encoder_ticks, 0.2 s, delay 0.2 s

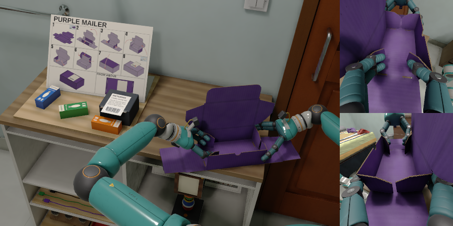R joints 102 43 -57 50 140 -77 4, 634 -12 42, -21 89 -40, 97 23 0, 126, tips 0 -79 144, 12 73 147, -12 66 146. L joints 91 81 -59 95 133 -47 32, 597 163 48, 21 -78 -59, -97 -26 -1, 47, tips 0 33 145, 12 -32 146, -12 -32 147. Torso joints 303. Base. Camera -350 329 995, 76 -2 -64, 0 -100 4
3203,2542,1394,2612,3643,1167,2098,126,0,-79,144,12,73,147,-12,66,146,3086,2973,1372,3132,3556,1510,2411,47,0,33,145,12,-32,146,-12,-32,147,303,0,0,2048

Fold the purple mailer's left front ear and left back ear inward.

3203,2541,1394,2612,3643,1168,2099,117,0,-74,146,12,73,147,-12,59,147,3106,2968,1349,3135,3556,1522,2418,55,0,39,145,12,-38,146,-12,-37,147,303,0,0,2048
